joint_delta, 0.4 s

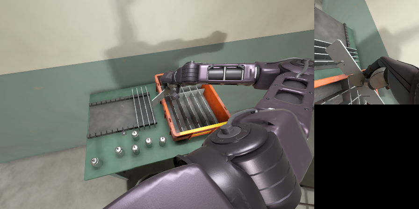R joints 33 84 -52 128 37 -51 38, 428 -312 192, 13 -23 -96, 95 31 5, 0, tips 13 34 105, 20 44 106, 5 45 106, -8 35 48, -18 34 43. Torso joints 771. Base. Head -33 56. Camera 109 -42 660, 47 -30 -83, -55 -84 0

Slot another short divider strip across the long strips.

R458581488501423487700500t501510497i499494498m500494497r500500500l500500500 B500500500 E501500
